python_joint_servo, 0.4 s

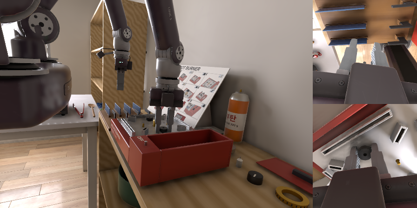R joints -25 22 47 83 0 28 135, 405 -28 72, 0 0 -100, -94 35 0, 25. L joints 21 20 14 123 -1 24 -35, 349 301 150, -1 0 -100, -26 -97 0, 30. Torso joints 724. Base. Camera 158 -492 262, 41 88 -22, 91 -41 7
right.servo_j([-0.433, 0.383, 0.826, 1.443, 0.007, 0.486, 2.356])
right.gripper.move(0.025)
left.servo_j([0.366, 0.346, 0.241, 2.149, -0.016, 0.412, -0.610])
left.gripper.move(0.030)
torso.move(0.724)
base.move(0.000, 0.000, 0.000)

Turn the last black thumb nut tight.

right.servo_j([-0.434, 0.382, 0.828, 1.445, 0.006, 0.485, 2.367])
right.gripper.move(0.036)
left.servo_j([0.366, 0.346, 0.240, 2.148, -0.016, 0.413, -0.609])
